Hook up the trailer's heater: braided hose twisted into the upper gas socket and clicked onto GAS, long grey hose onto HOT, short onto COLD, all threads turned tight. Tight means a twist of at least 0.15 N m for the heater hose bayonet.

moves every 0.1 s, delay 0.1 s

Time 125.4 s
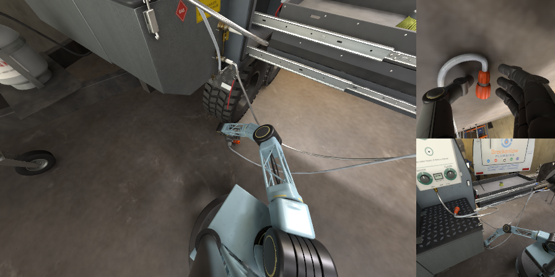C559 R567792419553584505536472589048t500462676i530533679m500534678r470534678e578656345

Rt500505500i500494500m500495500r500494500
Rt500505500i500494500m500495500r500494500
R503504501i500494500m500495500r500494500
R502504501t500504500i500494500m500495500r500494500
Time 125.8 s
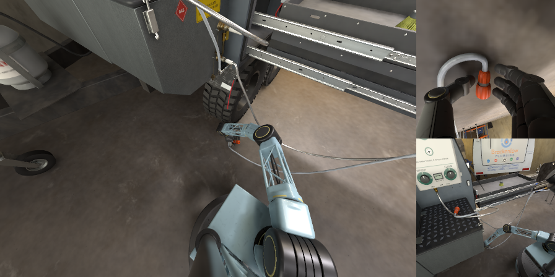C559 R567792419554584505536472589039t500466676i530526679m500528678r470527678e578656345

Rt500504500i500494499m500495500r500494499
R502504501502500499500t500504500i500494499m500495500r500494499
Rt500504500i500494500m500495500r500495500
Rt500504500m500495500r500496500
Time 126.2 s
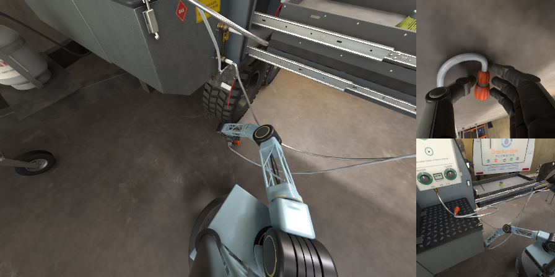C559 R567792419554584505536471589030t500468676i530518678m500522678r470520678e578656345

R501503501t500504500i500495500m500495500r500495500
Rt500504500i500495500m500495500r500499500
Rt500499500i500495500m500495500
R501503500i500494500m500495500
